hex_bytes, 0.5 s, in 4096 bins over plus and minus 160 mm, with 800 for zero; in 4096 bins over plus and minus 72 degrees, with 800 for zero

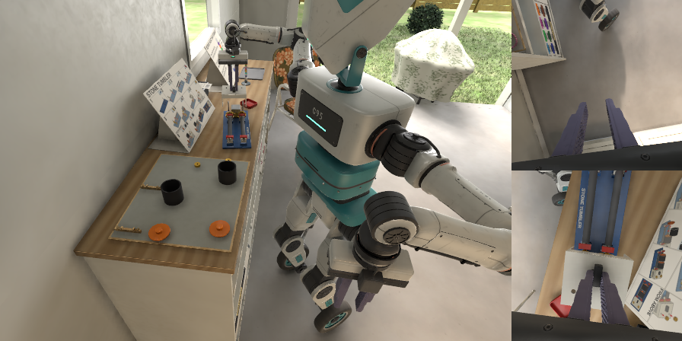R -91 569 1291, 0 100 0, -100 0 -6, 13. L 202 572 274, 0 100 0, 99 0 -17, 32. Base. Camera 750, 1 64 77, 100 -2 0

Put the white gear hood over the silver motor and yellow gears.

77C7C7ABB8048097F4FFF800800800800800800BFE800800800
